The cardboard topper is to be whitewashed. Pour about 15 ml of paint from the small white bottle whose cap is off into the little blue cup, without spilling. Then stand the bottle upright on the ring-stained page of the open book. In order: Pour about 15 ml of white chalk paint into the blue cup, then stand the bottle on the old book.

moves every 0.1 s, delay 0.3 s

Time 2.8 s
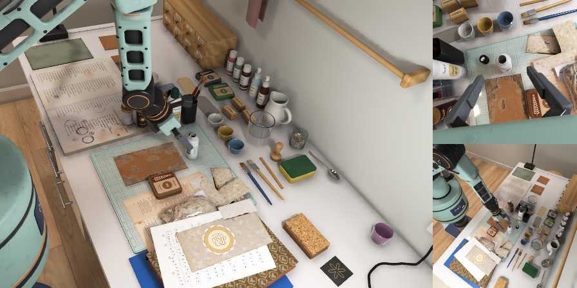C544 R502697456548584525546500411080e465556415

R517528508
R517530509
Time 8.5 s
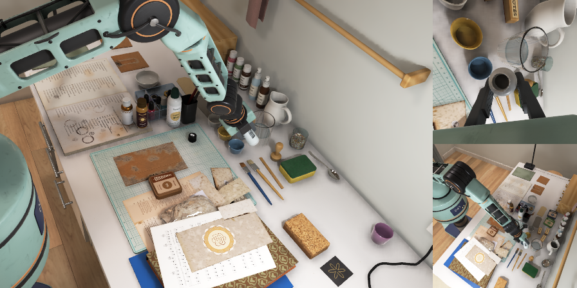C544 R551704470545582534572444540034e478578414

R500499500
hold
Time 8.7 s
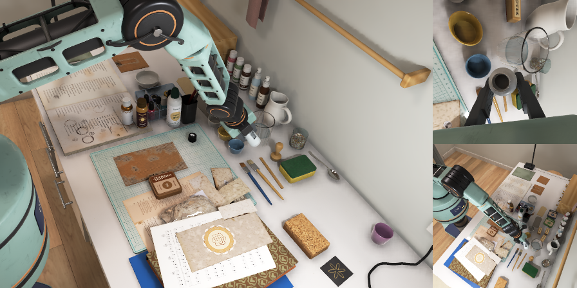C544 R552704470546581535569442543034e481580411

hold
hold
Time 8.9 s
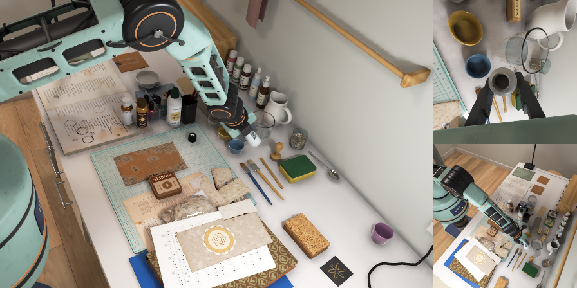C544 R552704470546581535569442543034e481580410

hold
hold
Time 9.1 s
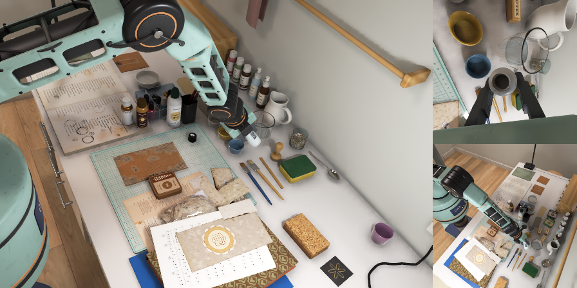C544 R552704470546581535569442543034e481580410

R500498500
hold
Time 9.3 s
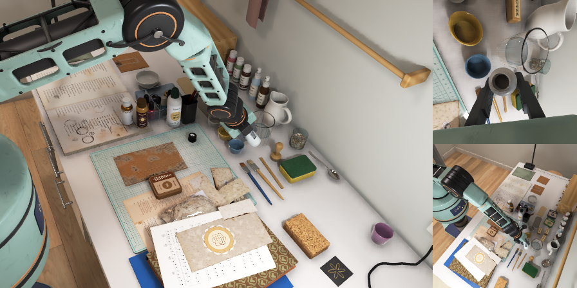C544 R552704470546581535569442543034e481580410

hold
hold
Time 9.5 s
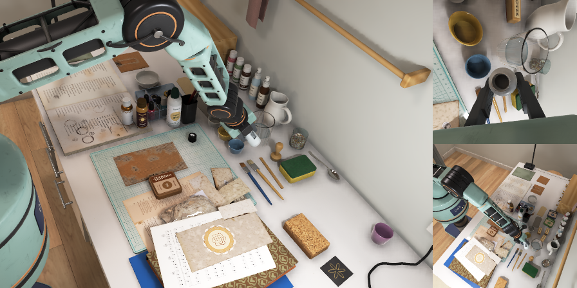C544 R552704470546581535569442543034e481580410

hold
hold
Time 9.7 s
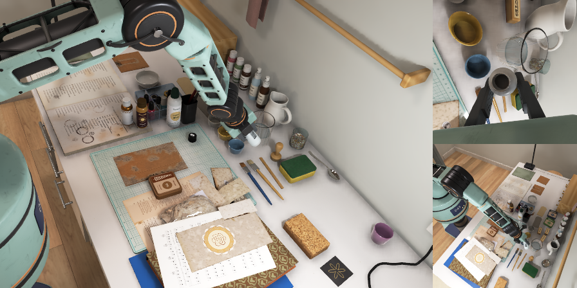C544 R552704470546581535569442543034e481580410

hold
hold
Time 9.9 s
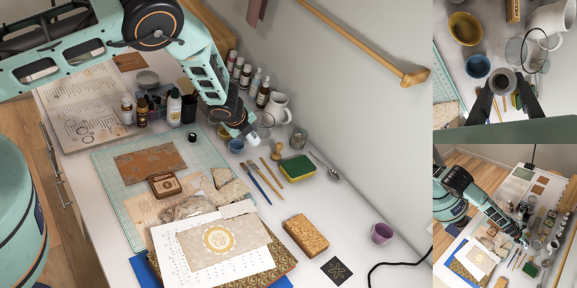C544 R552704470546581535569442543034e481580410

hold
hold
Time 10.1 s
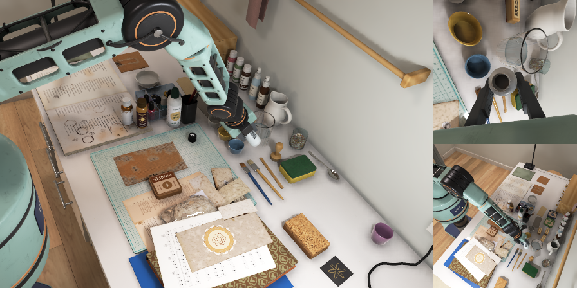C544 R552704470546581535569442543034e481580410

R501502499499500496500
R503504499498500491500
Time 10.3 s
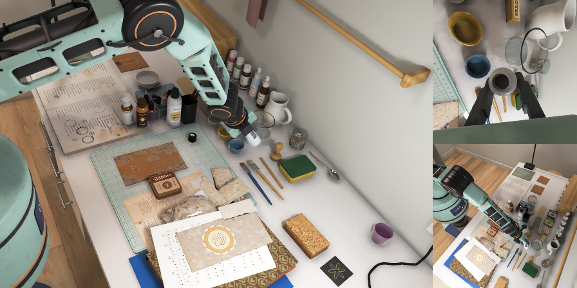C544 R552704470546581535569442543034e481580410

R505508499497500485500
R507509500496500480500e508519497
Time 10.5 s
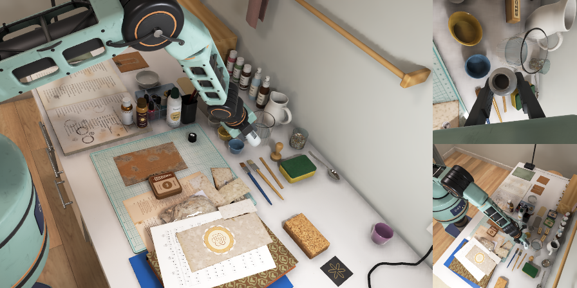C544 R552704470546581535569442543034e481580410

R507508499496500478500e507521500
R506505499496500477500
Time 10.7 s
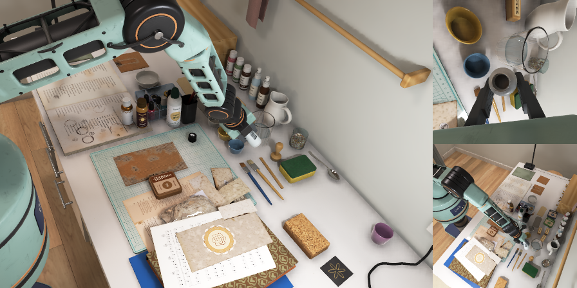C544 R553705470551579534565439544034e481581410

R505501499496500476500
R503500500496500476500
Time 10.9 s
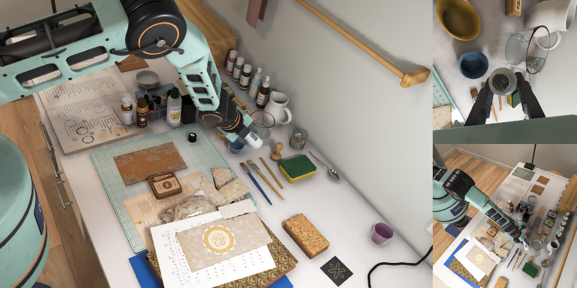C544 R554707470560573532558433546034e482584410

R503499500496500476500
R503498500496500476500
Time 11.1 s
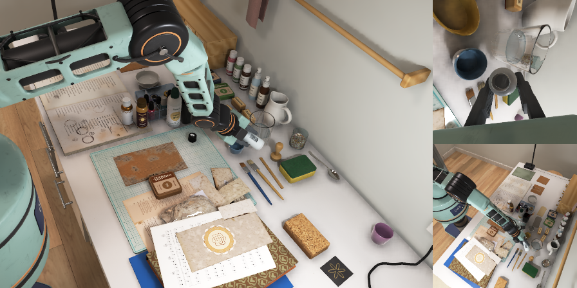C544 R555707470569565530548427548034e483587410

R502496499495500476500
R501496500495500477500
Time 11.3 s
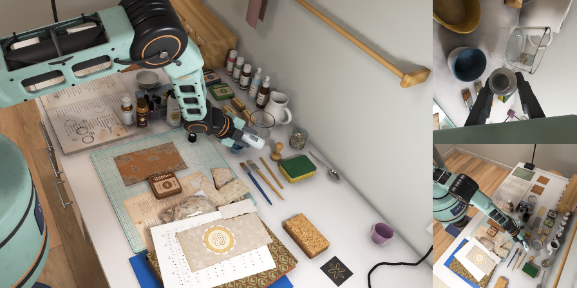C544 R556708470578556528537422550034e483591413

R500495499496500480500
R499496500497500484500e488518524
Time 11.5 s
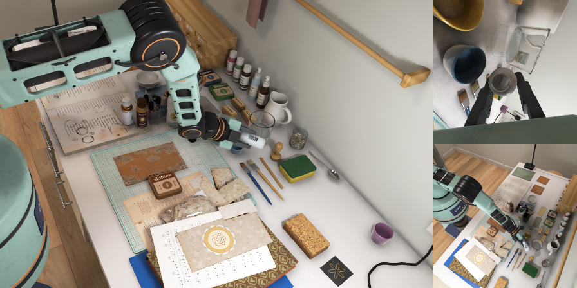C544 R556707470585545527526419553034e482595417

R499497500499500490500e490509517
hold
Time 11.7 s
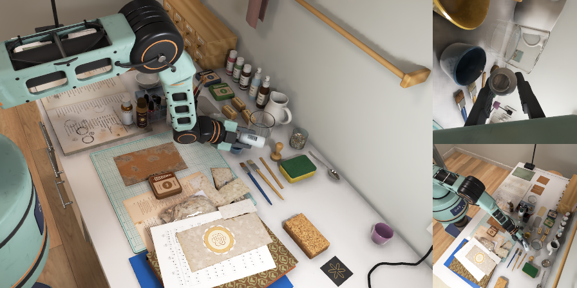C544 R557707470590534526515418556034e481599421

hold
hold
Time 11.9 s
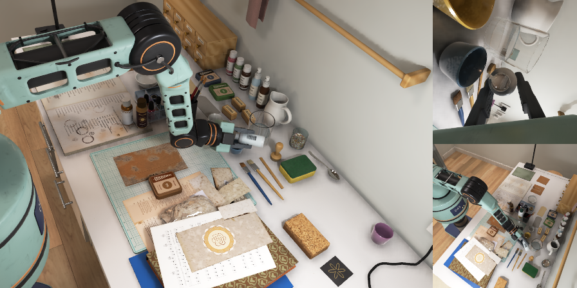C544 R557706470593527525508418557034e480602424

hold
R499499500
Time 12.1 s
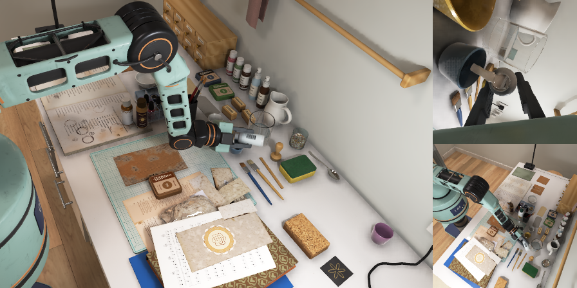C544 R556706470594524525506418557034e478603427

hold
hold
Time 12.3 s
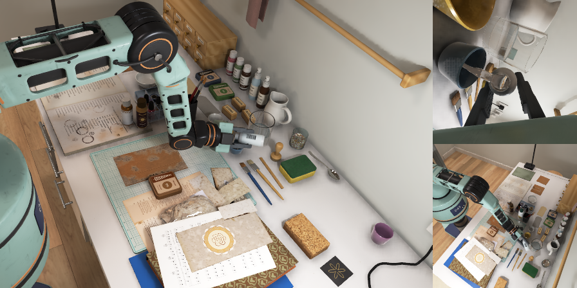C544 R556706470594524525506418557034e478604427

hold
hold
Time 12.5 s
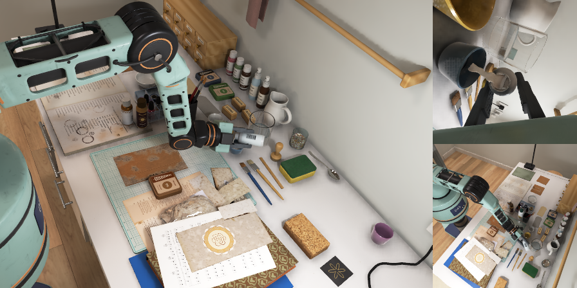C544 R556706470594524525506418557034e478604427

R500500500
hold
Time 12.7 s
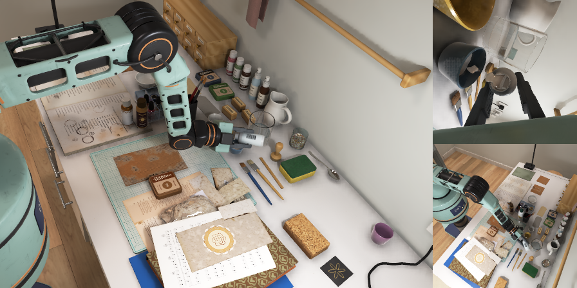C544 R556706470594524525506418557034e478603427

hold
R500498500499500495500e493504510
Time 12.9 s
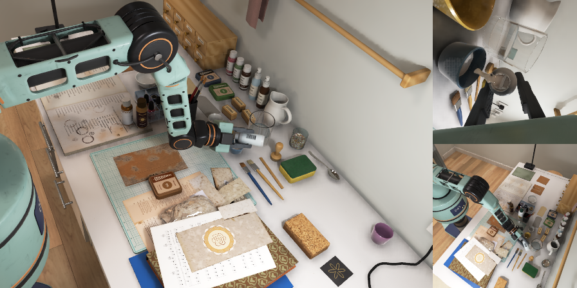C544 R556706470594524525506418557034e478603427

R499495500498500490500e487511520
R498495500498500490500e487513521
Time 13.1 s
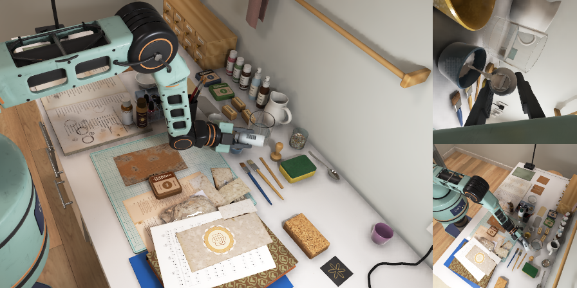C544 R556706470594524525506418557034e478604427

hold
hold
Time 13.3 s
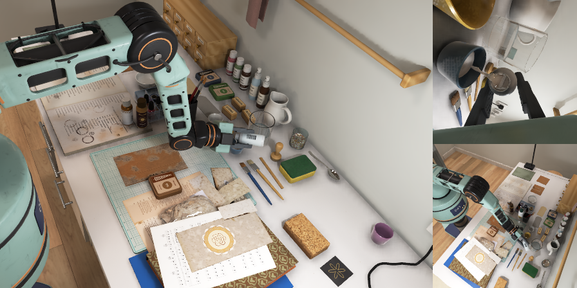C544 R557706470594522525504418558034e478604427

hold
hold
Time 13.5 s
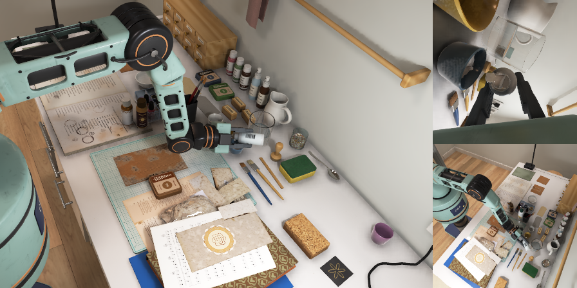C544 R556705470595516525498419559034e475606432

hold
hold
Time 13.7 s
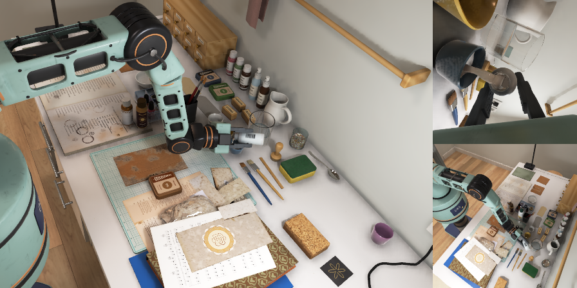C544 R556705470596515525498419559034e475607433

hold
hold
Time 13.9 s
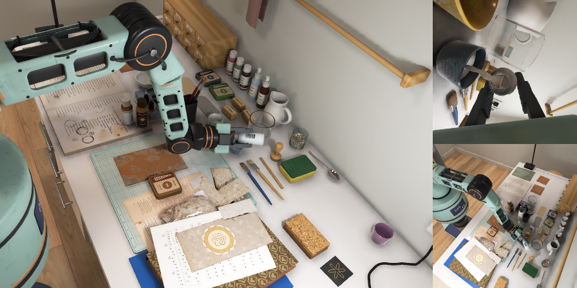C544 R556705470596515525498419559034e475607433

R501501500501500505500
R501503500502500510500
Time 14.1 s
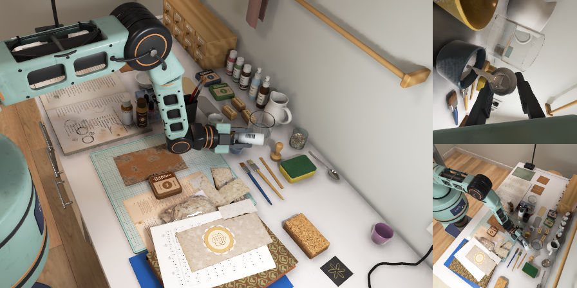C544 R556705470596515525498419559034e475607433

R501505500503500516500
R500506499503500519500
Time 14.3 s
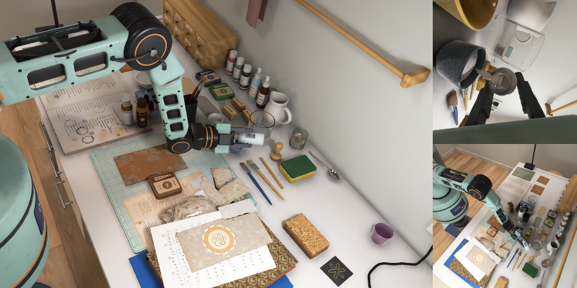C544 R556705470596516525498419559034e475607433

R500505500504500521500
R499503500504500521500
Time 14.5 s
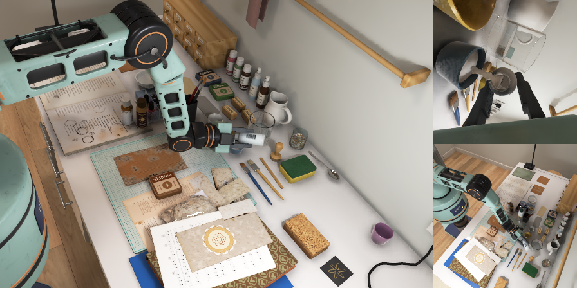C544 R557705470594521525503418558034e475605432

R498502500504500522500e509475478
R498500500504500522500
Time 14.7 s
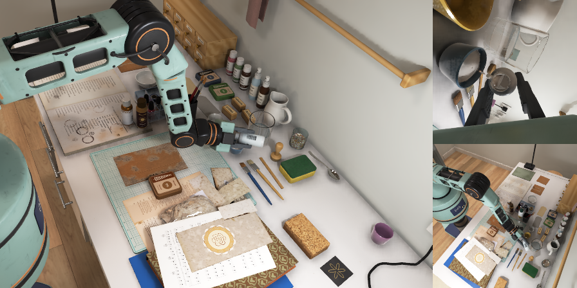C544 R557707470591532525513418556034e476601430

R497500500504500522500
R496500501504499521500
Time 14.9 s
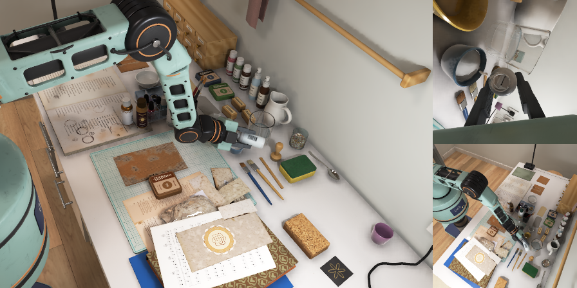C544 R557707470587542526523419553034e477597427

R496500501503499519500
R496500501503499517500
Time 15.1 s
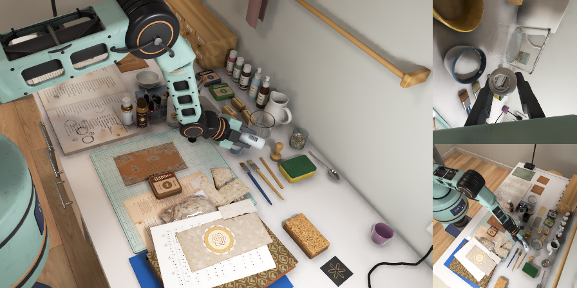C544 R556708470581552527534421551034e479593423

R498499500502500511500
R498500500
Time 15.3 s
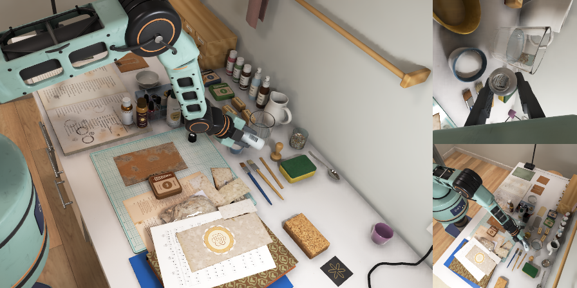C544 R555708470574561529543424549034e480589419

hold
hold
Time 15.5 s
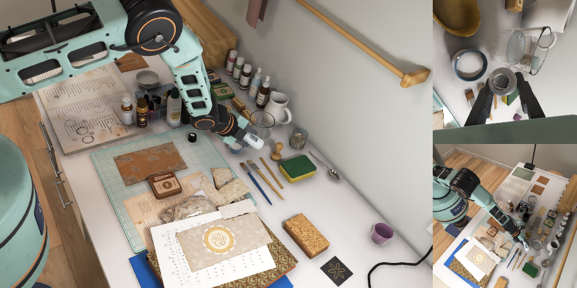C544 R555708470567567531550428548034e480587417

hold
hold
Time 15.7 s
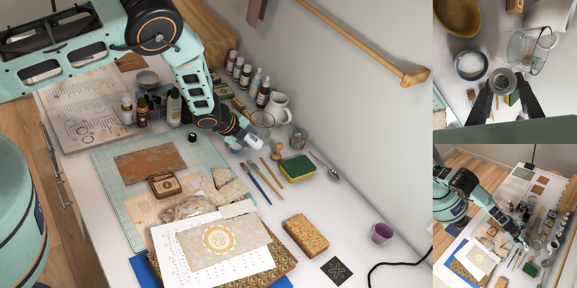C544 R555708470566569531552429547034e480586416

R501499499
hold
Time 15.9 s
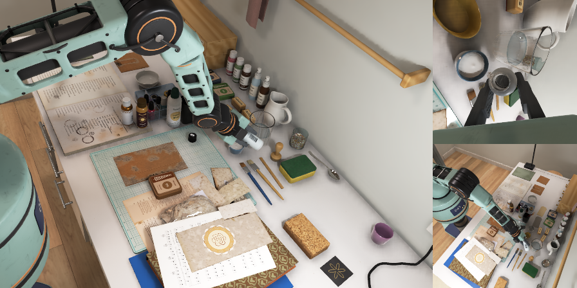C544 R555708470566569531552429547034e480586416

hold
hold
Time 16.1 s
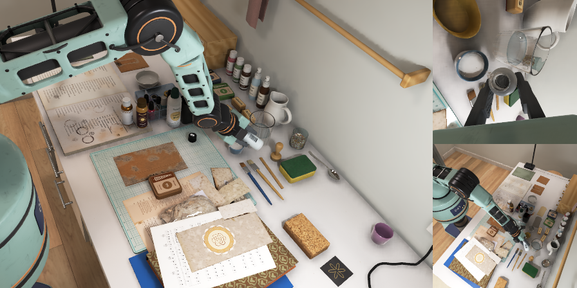C544 R555708470566569531552429547034e480586416

hold
hold
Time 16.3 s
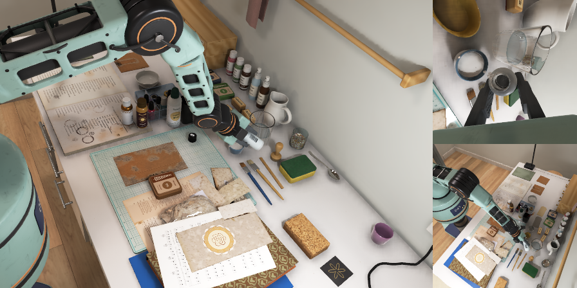C544 R555708470566569531552429547034e480586416

hold
hold
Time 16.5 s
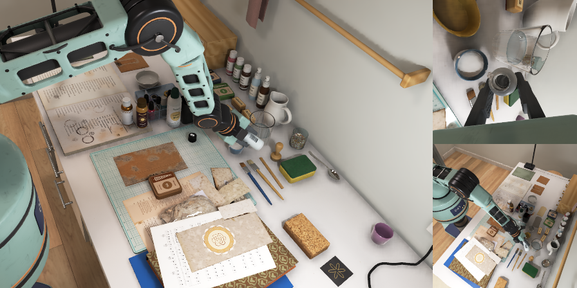C544 R555708470566569531552429547034e480586416

hold
R499498500501500503500e502498494
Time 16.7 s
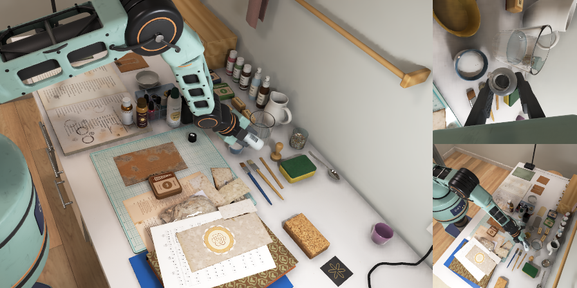C544 R555708470566569531552429547034e480586416

R498496500501500507500e503495491
R496493500502500513500e504490485
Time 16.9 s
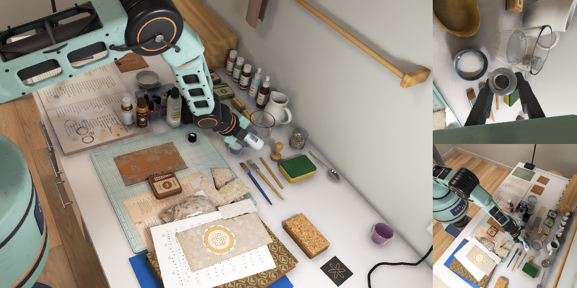C544 R555708470566569531552429547034e480586416

R492489501503501517500e502485486
R485485501504502520500
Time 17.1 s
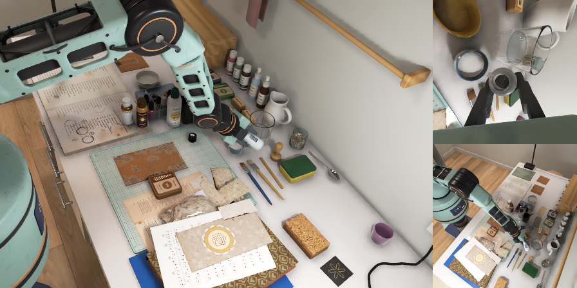C544 R555708470565570531553430547034e481586415

R477481501505503521500
R467480497505505520500
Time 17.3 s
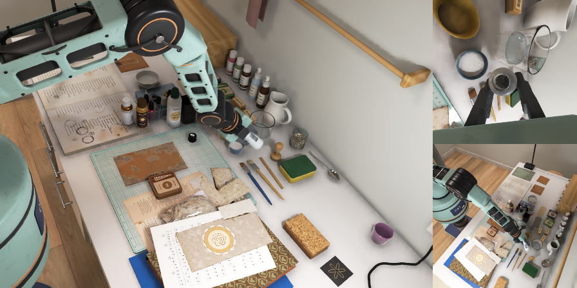C544 R554707470559574532559433546034e481584413

R457482492505507518500
R447486485504508516500
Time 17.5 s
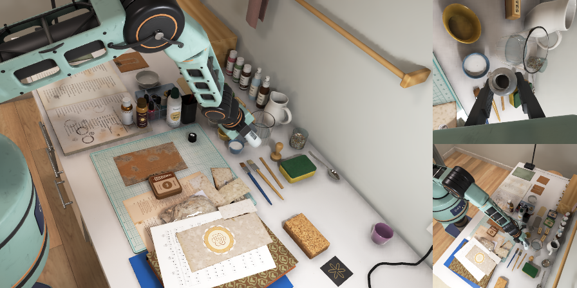C544 R552704470550580534567439543034e481581411

R439490481504509514500
R435494480504509513500
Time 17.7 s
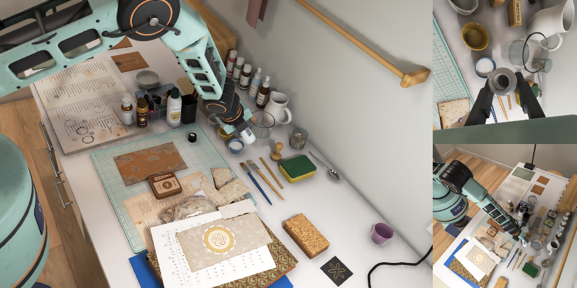C544 R546701470542584535575446539034e479576411

R433496481504510512500
R432496483504510512500
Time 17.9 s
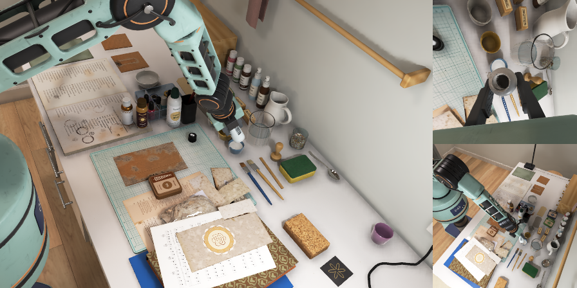C544 R537698468536586536581452534034e477570409

R430496487505510512500
R430497491505510512500
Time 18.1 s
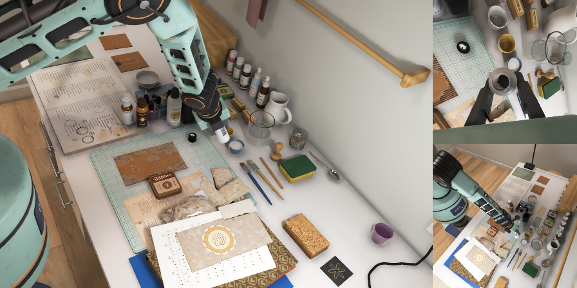C544 R525697465532588536586458528034e476565404

R430497495506510512500
R430498500506510511500
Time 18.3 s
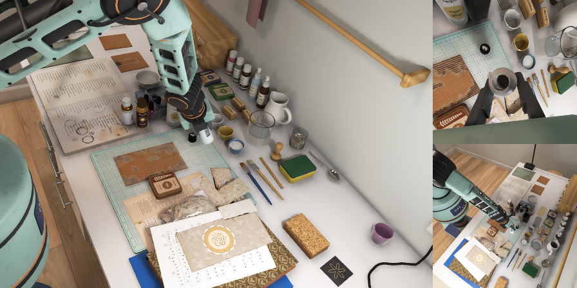C544 R514697462528589536590463521034e476562399

R430498504506510511500
R431498509506510510500
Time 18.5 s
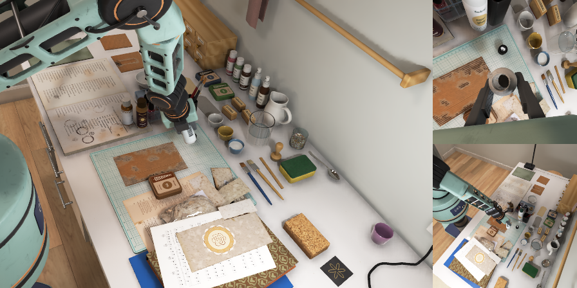C544 R502696461524589538594469514034e477561393

R432499513506510510500e516527490
R433499517507510509500e517533497
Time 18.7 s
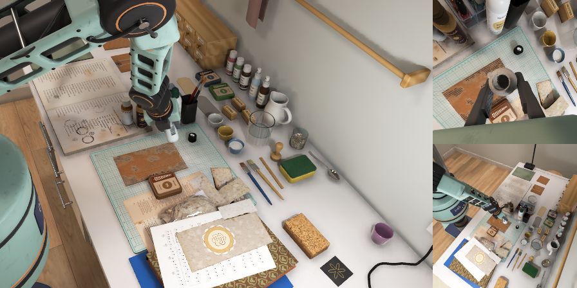C544 R490696461521589540596475507034e478561388

R435500520507511508500e516538508
R436500525506510507500e514539519
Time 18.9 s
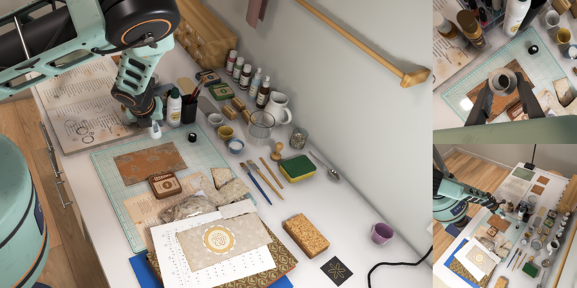C544 R478696463518589542598480501034e480564385

R436500529506510507500e510541530
R439500531505509506500e506541538
